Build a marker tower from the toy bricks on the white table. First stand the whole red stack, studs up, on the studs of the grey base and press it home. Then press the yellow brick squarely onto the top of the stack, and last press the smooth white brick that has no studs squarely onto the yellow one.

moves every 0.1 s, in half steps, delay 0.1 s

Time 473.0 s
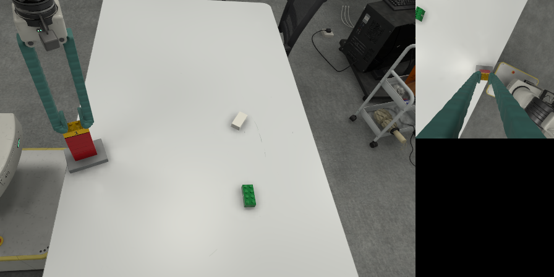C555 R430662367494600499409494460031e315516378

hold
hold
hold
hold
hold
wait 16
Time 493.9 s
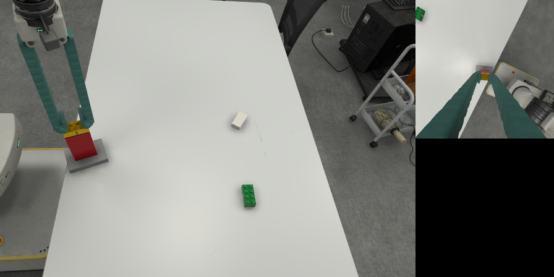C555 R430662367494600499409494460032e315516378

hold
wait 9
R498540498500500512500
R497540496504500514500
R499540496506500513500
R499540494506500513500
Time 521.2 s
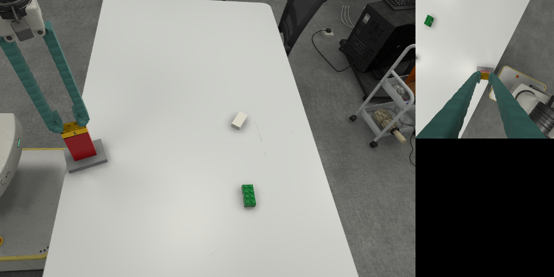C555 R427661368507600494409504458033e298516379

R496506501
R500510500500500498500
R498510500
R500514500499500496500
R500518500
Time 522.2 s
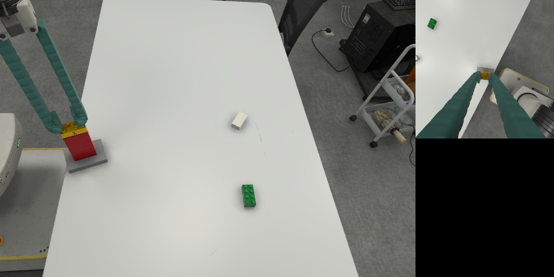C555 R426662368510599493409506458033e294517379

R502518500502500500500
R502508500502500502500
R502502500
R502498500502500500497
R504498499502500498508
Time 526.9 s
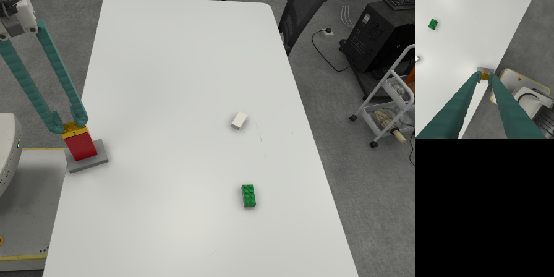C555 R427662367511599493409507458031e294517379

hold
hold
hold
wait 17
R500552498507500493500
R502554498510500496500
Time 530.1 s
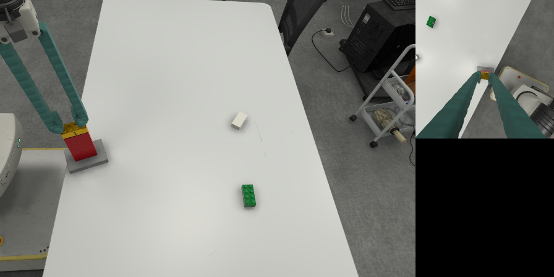C555 R427661367508600497409506458031e298517379

R505502495509500503500
R502502498507498503500
R500504498
R500508498500500500500
R500512498
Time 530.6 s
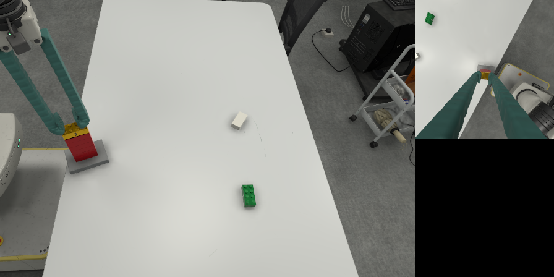C555 R428661366506600503409506458031e301516380

R500518500500500498500
R500524500501500496500
R500528500
R500534498503500495500
R500540500
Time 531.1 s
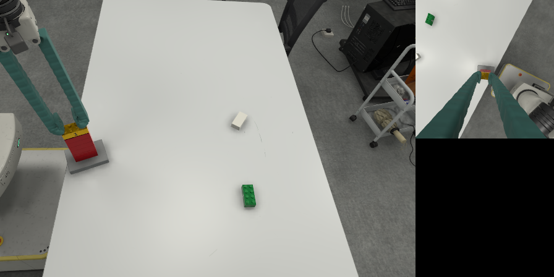C555 R428662366507600503409507458031e300516380

R500546500503500493500
R502548500
R502548500
hold
hold
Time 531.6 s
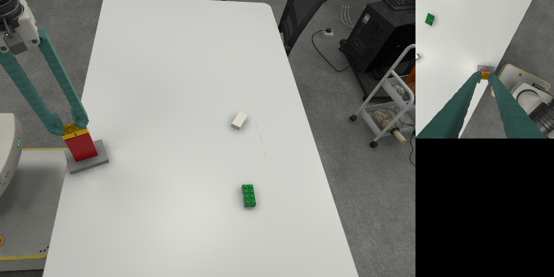C555 R428662366506600503409507458030e301516380

hold
hold
hold
hold
hold
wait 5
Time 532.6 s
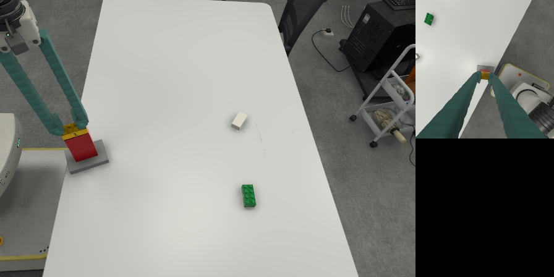C555 R428662366506600503409507459030e301516380

hold
hold
hold
hold
hold
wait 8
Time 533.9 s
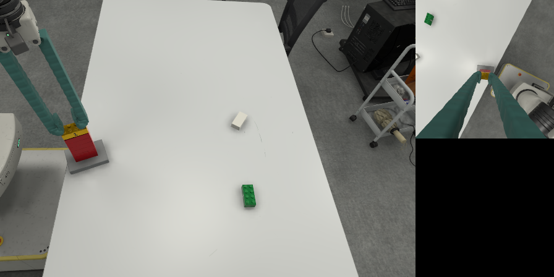C555 R428662366506600503409507459030e301516380

hold
hold
hold
hold
hold
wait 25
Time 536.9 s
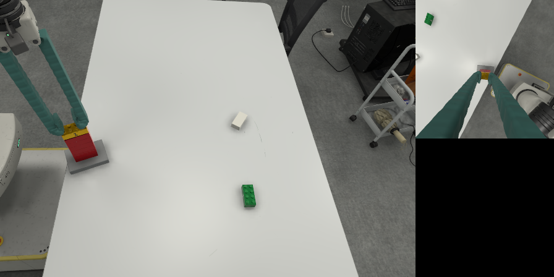C555 R428662366506600503409507459030e301516380

hold
hold
hold
hold
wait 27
R502548502
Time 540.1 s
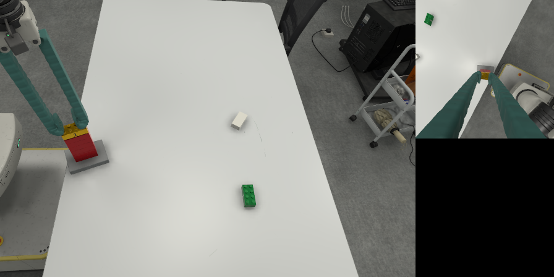C555 R428662366506600503409507459030e301516380

hold
hold
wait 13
R502538502
R502528502503500495500
R502518502502500498500
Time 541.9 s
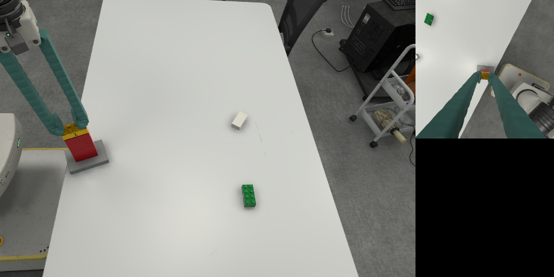C555 R428662366506600503409507459030e301516380

R502508502500498498500
R502504500
R502502500504500497500
R502502498506500501500
R503502495511500502500
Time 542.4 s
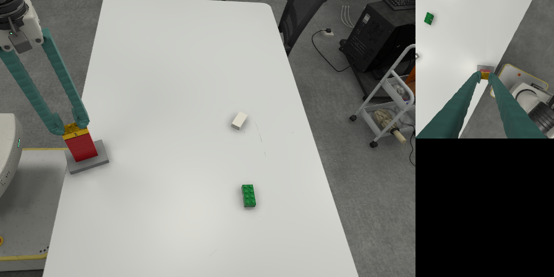C555 R428662366505600503409506458031e302516379

R505502493513500504500
R505502493511500504500
R504504497507500503500
R500508500
R500512500
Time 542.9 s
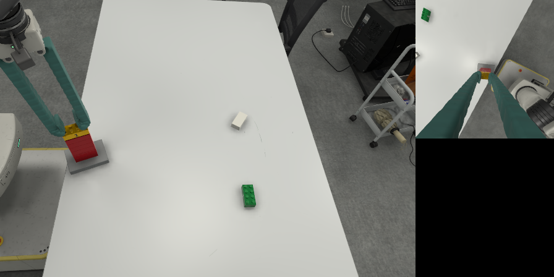C555 R429661365502599511409506459031e308516379

R502516498502498498500
R502522498
R502528498503500495500
R502534500503500495500
R502538500505500495500
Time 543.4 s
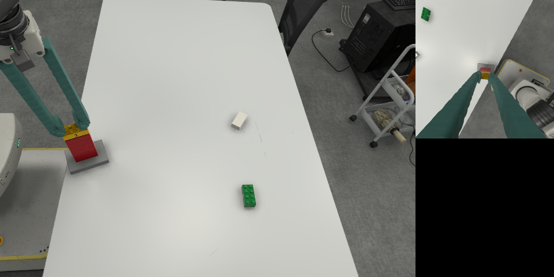C555 R429662365503599512409507459031e307516379

R502544498505498495500
R502548498505498493500
R502550500
hold
hold
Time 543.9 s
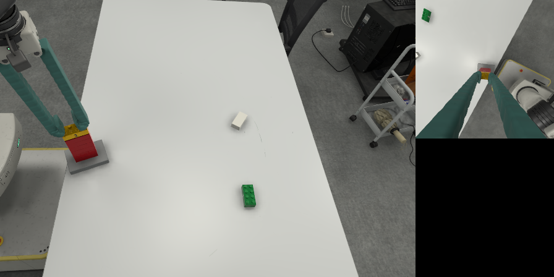C555 R428662365503599511409507459030e307516379

hold
R502552500
R502554500509498493500
hold
R502502500500500500500
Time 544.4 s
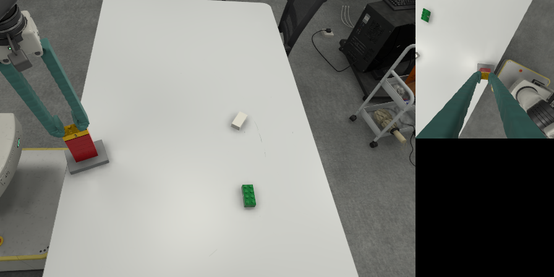C555 R428662365503599512409507459030e307516379

hold
hold
hold
R500504500
hold
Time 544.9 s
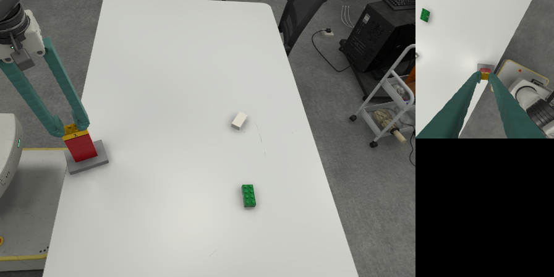C555 R429661365502599511409506459031e307516379

R502504498
R504504497500498502500
hold
R504506499
R502510500
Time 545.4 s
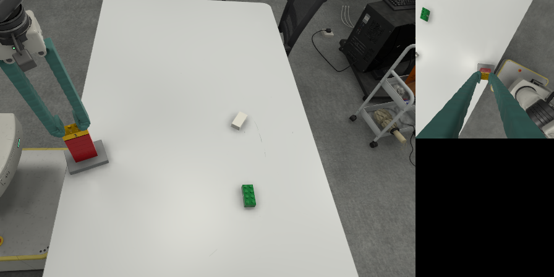C555 R429661365501599511409505459031e309516379

R502516498504500497500
R502522498
R502528498503500495500
R502532500
R502538498505498495500
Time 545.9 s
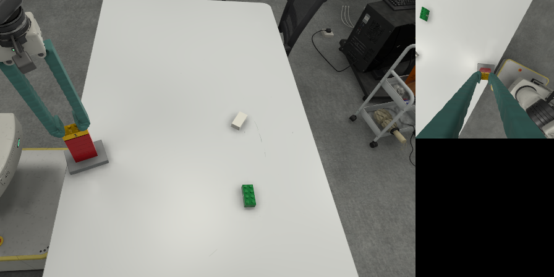C555 R429662365501599512409506459031e309516379

R502540498505498495500
hold
hold
hold
hold
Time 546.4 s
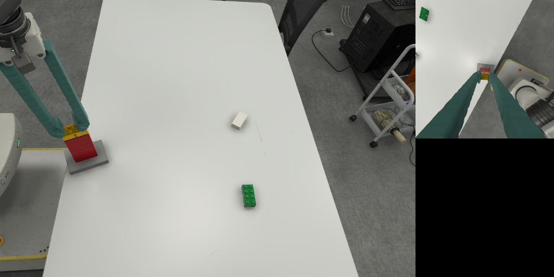C555 R429662365501599512409506459030e309516379

hold
hold
hold
hold
hold
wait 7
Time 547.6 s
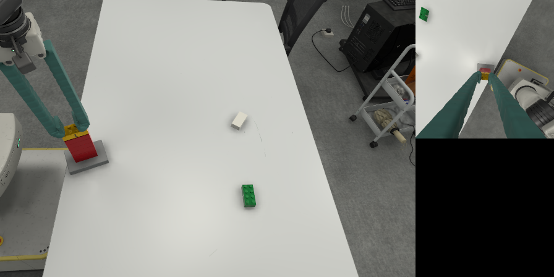C555 R429662364501599512409505459030e309516379

hold
hold
hold
hold
hold
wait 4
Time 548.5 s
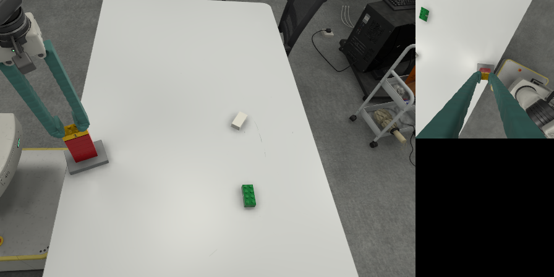C555 R429662364501599512409505459030e309516379

hold
hold
hold
hold
hold
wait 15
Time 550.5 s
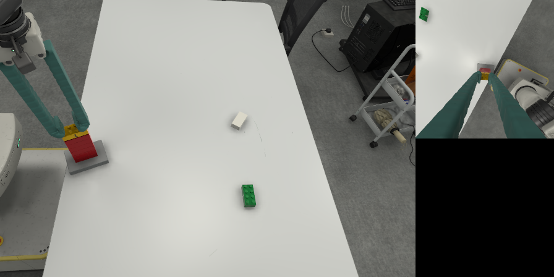C555 R429662364501599512409506459030e309516379

hold
hold
hold
hold
hold
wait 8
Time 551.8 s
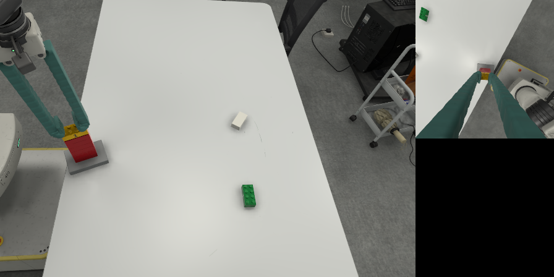C555 R429662364501599512409506459030e309516379

hold
hold
hold
hold
hold
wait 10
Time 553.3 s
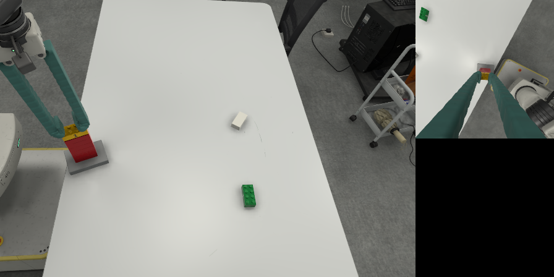C555 R429662364501599512409506459030e309516379

hold
hold
hold
hold
hold
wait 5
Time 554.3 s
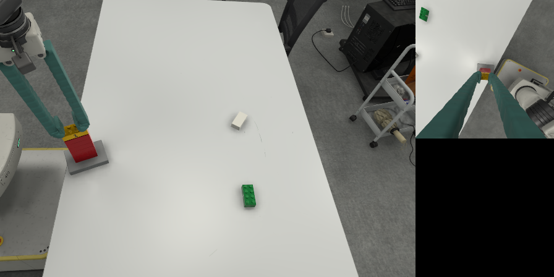C555 R429662364501599512409506459030e309516379

hold
hold
hold
hold
hold
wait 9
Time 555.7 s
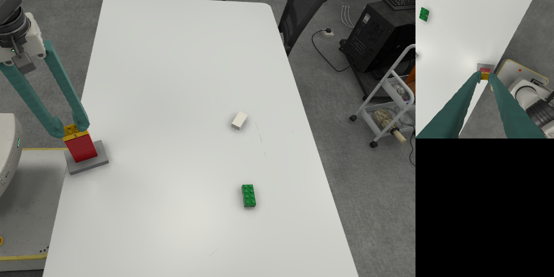C555 R429662364501599512409506459030e309516379

hold
hold
hold
hold
hold
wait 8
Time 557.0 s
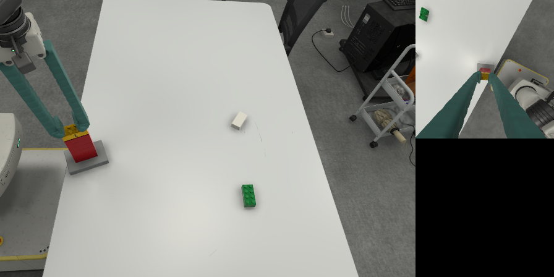C555 R429662364501599511409505459030e309516379

hold
hold
hold
hold
hold
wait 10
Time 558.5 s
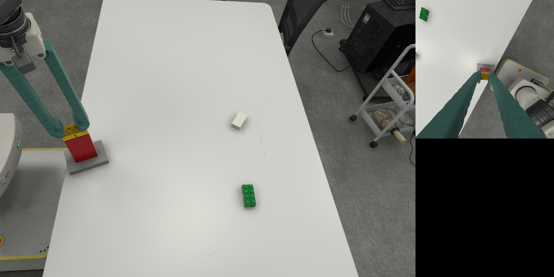C555 R429662364501599511409506459030e309516379

hold
hold
hold
hold
hold
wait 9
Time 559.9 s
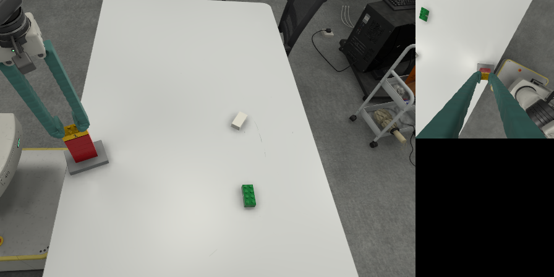C555 R429662364501599511409506459030e309516379

hold
hold
hold
hold
hold
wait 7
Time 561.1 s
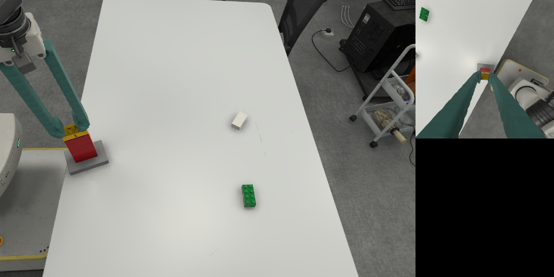C555 R429662364501599511409506459030e309516379

hold
hold
hold
hold
hold
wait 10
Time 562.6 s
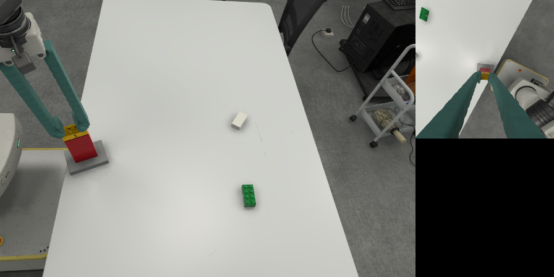C555 R429662364501599511409506459030e309516379

hold
hold
hold
hold
hold
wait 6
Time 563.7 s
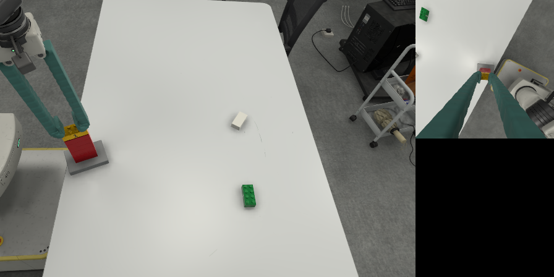C555 R429662364501599511409506459030e309516379

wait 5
R502532502
R502524502503498495500
R502516502502498498500
R502506502
R502496502
R500482500
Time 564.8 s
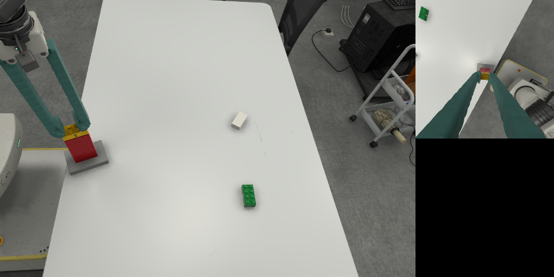C555 R429662365500599511409505458031e309516379

R500464500
R500454500
R500468500
hold
R500500500
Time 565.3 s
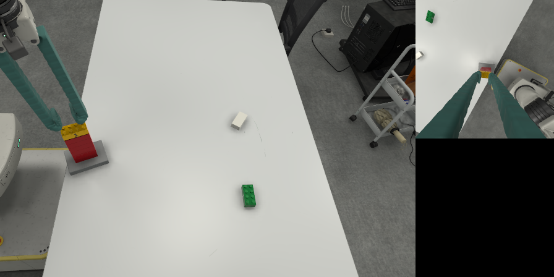C555 R429654365502599512409507458031e306516379

hold
hold
R504478501498500500540
R513460506498498498540
R541464518495492497540
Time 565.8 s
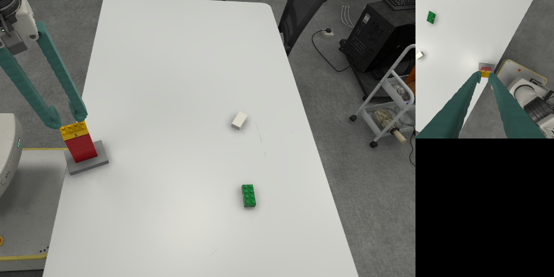C555 R430649365502599511410507458031e305516379

R571488529493488495540
R593510538491486493540
R596524542493486493540
R596530542494486491540
R595532540494486491539
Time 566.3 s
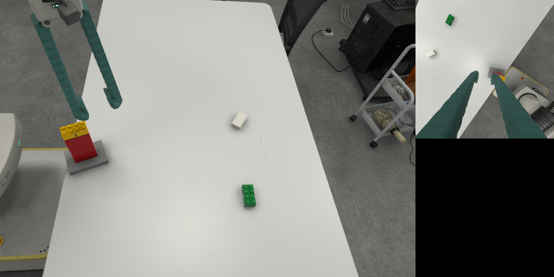C555 R452651374505600504416506447063e321516378

R595530540494486491500
R596534542494486491500
R596532542494486489500
R595530540492486489500
R595530540492486489500
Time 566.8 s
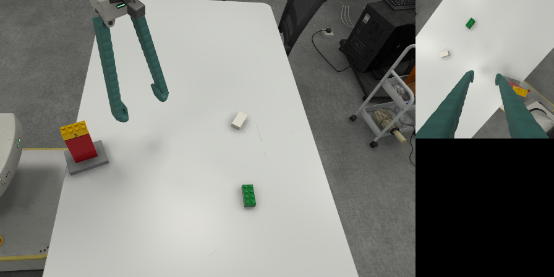C555 R477659385511599497423506436093e342519380

R593532540494486491500
R595530540494486489500
R595532540492484489500
R596530542492484489500
R593532540493486491500
